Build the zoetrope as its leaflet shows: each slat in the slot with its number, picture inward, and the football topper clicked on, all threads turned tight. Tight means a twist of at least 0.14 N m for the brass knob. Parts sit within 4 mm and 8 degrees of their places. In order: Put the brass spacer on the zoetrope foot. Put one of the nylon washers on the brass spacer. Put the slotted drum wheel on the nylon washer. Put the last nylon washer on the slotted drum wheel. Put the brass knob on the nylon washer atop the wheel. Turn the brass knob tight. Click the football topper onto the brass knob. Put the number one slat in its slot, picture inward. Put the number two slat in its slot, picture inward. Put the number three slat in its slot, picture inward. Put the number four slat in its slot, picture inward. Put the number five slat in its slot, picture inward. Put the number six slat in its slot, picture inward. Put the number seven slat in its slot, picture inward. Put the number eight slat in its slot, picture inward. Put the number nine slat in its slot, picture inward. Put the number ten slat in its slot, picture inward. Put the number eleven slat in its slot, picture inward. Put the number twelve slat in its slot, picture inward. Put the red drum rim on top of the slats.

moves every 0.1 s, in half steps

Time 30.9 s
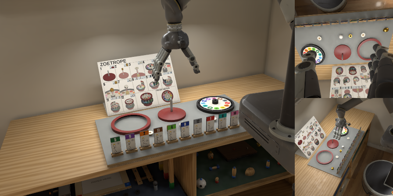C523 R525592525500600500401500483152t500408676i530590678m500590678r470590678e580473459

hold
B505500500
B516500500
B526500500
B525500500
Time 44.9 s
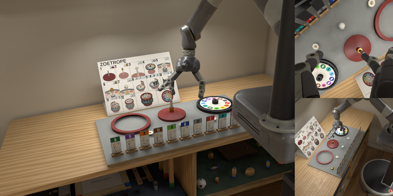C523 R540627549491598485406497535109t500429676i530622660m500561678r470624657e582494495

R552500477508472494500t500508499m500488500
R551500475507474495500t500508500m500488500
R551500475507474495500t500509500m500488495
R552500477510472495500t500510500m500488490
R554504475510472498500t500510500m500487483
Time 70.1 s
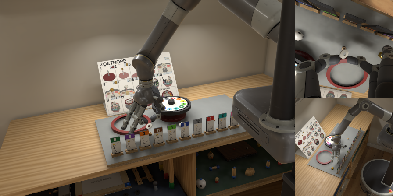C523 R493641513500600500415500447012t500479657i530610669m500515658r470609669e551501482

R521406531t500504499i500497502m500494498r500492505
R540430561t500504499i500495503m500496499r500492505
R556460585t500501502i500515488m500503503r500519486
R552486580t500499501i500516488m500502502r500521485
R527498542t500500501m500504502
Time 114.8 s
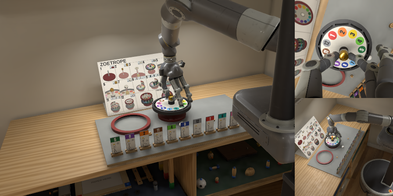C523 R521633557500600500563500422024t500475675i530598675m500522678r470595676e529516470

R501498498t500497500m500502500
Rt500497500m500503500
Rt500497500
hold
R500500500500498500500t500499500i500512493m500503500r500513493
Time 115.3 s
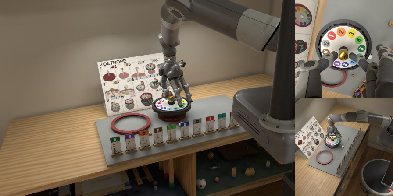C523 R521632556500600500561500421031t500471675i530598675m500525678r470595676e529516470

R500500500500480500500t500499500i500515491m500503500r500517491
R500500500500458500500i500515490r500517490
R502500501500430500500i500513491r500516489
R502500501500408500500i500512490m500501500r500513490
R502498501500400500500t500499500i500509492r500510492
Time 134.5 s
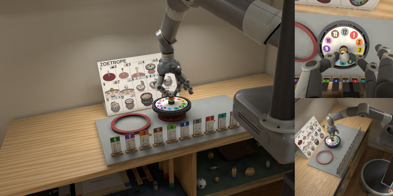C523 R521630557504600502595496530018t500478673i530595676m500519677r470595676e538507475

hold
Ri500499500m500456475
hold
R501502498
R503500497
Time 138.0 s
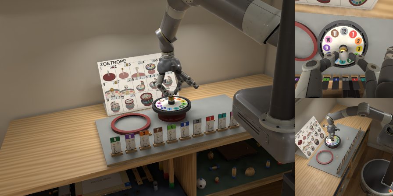C523 R521627557504600501595496530024t500475676i530619662m500522678r470621660e539506474

Rt500515495i500492506m500479492r500492506
Ri500494505r500492506
Ri500494504r500492505
Ri500496503r500492505
Ri500498501r500492505
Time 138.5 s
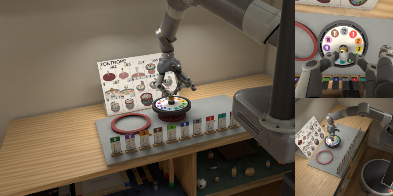C523 R521627557504600501595496530024t500475675i530606671m500522678r470608669e539506474

Rr500492505
R502498501r500492505
Rr500492504
hold
hold
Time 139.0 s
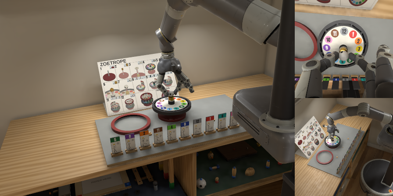C523 R521627557504600501595496530024t500475675i530603673m500522678r470596676e539506474

R502496501r500498501
R502494501
hold
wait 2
R500496500
Rt500511496i500504498m500485494
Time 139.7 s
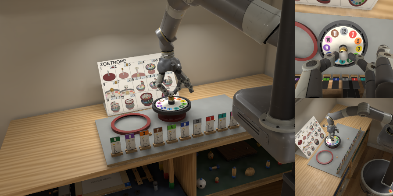C523 R521627557504600501595496530023t500475676i530603673m500521677r470595676e539506474

Rt500504499i500501499m500495499
Rt500499500i500499500m500501500
Rt500497500i500499501m500502500
Ri500496502m500502500
hold
Ri500501499m500502500r500504498
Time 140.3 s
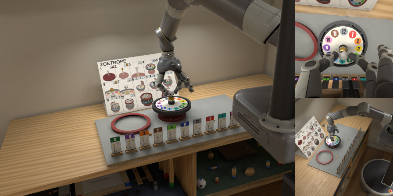C523 R521627557504600501595496530028t500472676i530600675m500524678r470595676e539506474

R501496498i500502499m500501500
R501492498t500504500i500525482m500496500r500529481
R500490500499500502500t500505500i500523483
R500490500
R500488500500500503500t500505500m500495500
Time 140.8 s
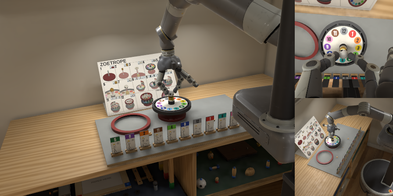C523 R521625557503600501596497529022t500475676i530623659m500521678r470622659e539504474

R501488498500500503500t500499500
R503486500m500495500
R502488501499500502500m500495500
R500488500499500504500m500495500
R500490500m500495500
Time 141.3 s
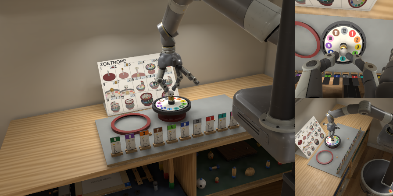C523 R521621557500600500596499529016t500475676i530625657m500514678r470624657e541502474

Rm500495500
R500500500m500495500
R500502500t500501500m500499500
R500502500t500514495i500496503m500482491r500497503
R500504500t500503500i500500501m500498500r500501500
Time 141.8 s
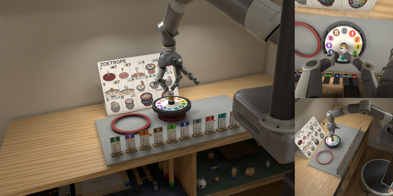C523 R521621557500600500596500529006t500477675i530624658m500506676r470624657e542502474

R500506500t500504501i500501499
R500508500t500501502
R502508501t500503501m500503502
R502514501t500505500
R500518500t500505500
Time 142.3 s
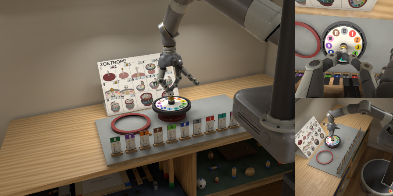C523 R521622557500600501596500529000t500482676i530624657m500503675r470624658e542502474

R498522499t500506500
R498526499t500506500
R498530499t500507499
R498534499t500507497i500499501m500499501
Ri500497503r500499501
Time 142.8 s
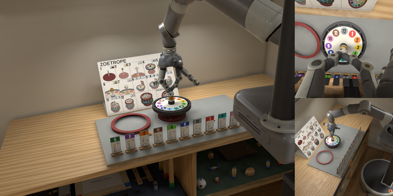C523 R521622557500600501596500529000t500484677i530624657m500503674r470624658e541502475

R498534499t500507497i500495504r500498502
Ri500495504
Rr500498502
R498530499i500498502
R498522499
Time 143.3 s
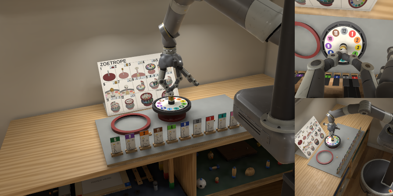C523 R521622557500600501596500529000t500484676i530619662m500503673r470621660e542503475

R498510499
R498498499
R500488500
R502480501t500507497i500499500m500496499r500499501
R500476500t500508497i500498501m500494498
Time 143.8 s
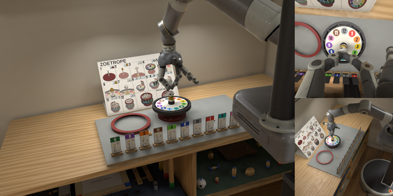C523 R521619557500600501596500529000t500486676i530617663m500505676r470621660e542501474

R498486499i500498501m500493497r500498501
R500496500t500509496i500499501m500492496
Rt500510496i500499501m500491496r500499501
Ri500498502m500490496r500495503
R501500498500498500500t500508497i500493505m500493498r500492506
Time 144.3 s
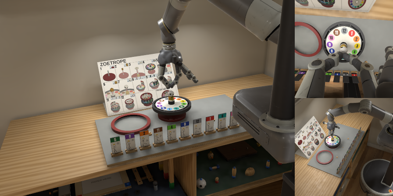C523 R521618557500600500596500530000t500486676i530615665m500505676r470616664e542500473

R508502488500490500500t500503498i500497502m500499499r500496503
R520506475501478498500t500496499i500506495m500508501r500506495
R532510457503462497500t500492500i500513490m500515502r500511491
R544514440501448496500t500492500r500510492
R557520425501434496500
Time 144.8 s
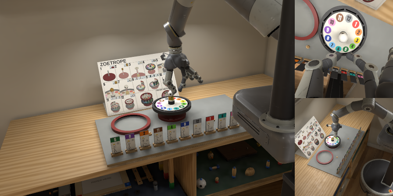C523 R529621546502600502579497561015t500479676i530623658m500518678r470624657e546492469

R568522413504424495500t500498500
R570522407504420495500i500501499m500501500
R570522407504418495500
R572524409505418497500m500499500
R569524412504422498500
